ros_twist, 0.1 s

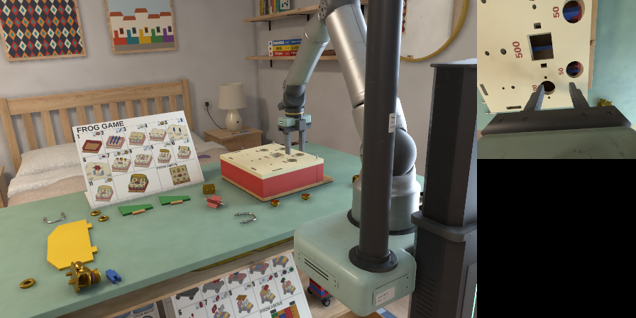R 530 -101 134, 1 1 -100, 2 -100 -1, 50. Base. Camera -510 645 502, 86 -43 -29, -46 -88 -7

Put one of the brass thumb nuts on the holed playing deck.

twist: {linear: {x: -0.244, y: 0.101, z: -0.001}, angular: {x: 0.00, y: 0.00, z: 0.00}}
gripper: {position: 0.050}
cmd_vel: {linear: {x: 0.000, y: 0.000}, angular: {z: 0.00}}
